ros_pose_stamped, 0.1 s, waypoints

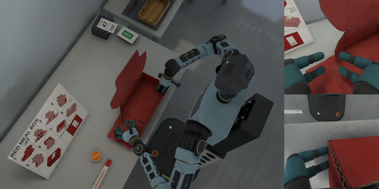R 324 -107 24, -1 25 -97, -1 97 25, 3, tips 19 -12 109, 19 8 108, -19 8 110, -19 -11 108. L 407 227 84, 80 -38 -46, -47 -88 -9, 28, tips 19 22 109, 19 -22 109, -19 -22 109, -19 22 109. Base. Camera 229 621 1594, 10 -37 -92, -85 -51 11
right_pose: {position: {x: 0.3237, y: -0.1070, z: 0.0240}, orientation: {x: 0.003, y: -0.992, z: -0.127, w: 0.003}}
right_gripper: {position: 0.0033}
right_thumb: {thumb_x: 0.0186, thumb_y: -0.0118, thumb_z: 0.1085}
right_index: {index_x: 0.0186, index_y: 0.0077, index_z: 0.1080}
right_middle: {middle_x: -0.0186, middle_y: 0.0076, middle_z: 0.1100}
right_ring: {ring_x: -0.0186, ring_y: -0.0112, ring_z: 0.1079}
left_pose: {position: {x: 0.4068, y: 0.2273, z: 0.0838}, orientation: {x: 0.823, y: -0.232, z: 0.512, w: 0.087}}
left_gripper: {position: 0.0284}
left_thumb: {thumb_x: 0.0186, thumb_y: 0.0222, thumb_z: 0.1091}
left_index: {index_x: 0.0186, index_y: -0.0225, index_z: 0.1089}
left_middle: {middle_x: -0.0186, middle_y: -0.0221, middle_z: 0.1088}
left_ring: {ring_x: -0.0186, ring_y: 0.0220, ring_z: 0.1087}
base: {forward: 0.0000, left: 0.0000, turn_left: 0.000}

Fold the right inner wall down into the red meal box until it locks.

right_pose: {position: {x: 0.3235, y: -0.1082, z: 0.0196}, orientation: {x: 0.004, y: -0.995, z: -0.101, w: 0.000}}
right_gripper: {position: 0.0000}
right_thumb: {thumb_x: 0.0186, thumb_y: -0.0004, thumb_z: 0.0993}
right_index: {index_x: 0.0186, index_y: -0.0093, index_z: 0.0922}
right_middle: {middle_x: -0.0186, middle_y: -0.0114, middle_z: 0.0931}
right_ring: {ring_x: -0.0186, ring_y: 0.0067, ring_z: 0.0929}
left_pose: {position: {x: 0.4071, y: 0.2274, z: 0.0834}, orientation: {x: 0.820, y: -0.233, z: 0.515, w: 0.092}}
left_gripper: {position: 0.0279}
left_thumb: {thumb_x: 0.0186, thumb_y: 0.0223, thumb_z: 0.1092}
left_index: {index_x: 0.0186, index_y: -0.0221, index_z: 0.1091}
left_middle: {middle_x: -0.0186, middle_y: -0.0224, middle_z: 0.1082}
left_ring: {ring_x: -0.0186, ring_y: 0.0217, ring_z: 0.1081}
base: {forward: -0.0007, left: 0.0005, turn_left: 0.001}
